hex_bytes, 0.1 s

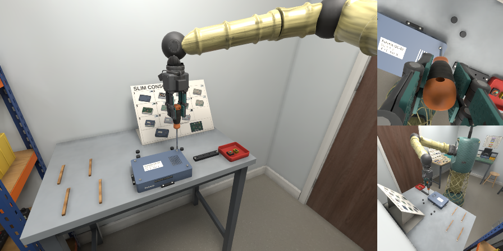R -44 248 620, 0 100 -1, 85 0 53, 30. Base. Camera 472, 0 44 90, 100 -1 0

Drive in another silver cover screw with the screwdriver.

8048058017F97FA586CE9800800800
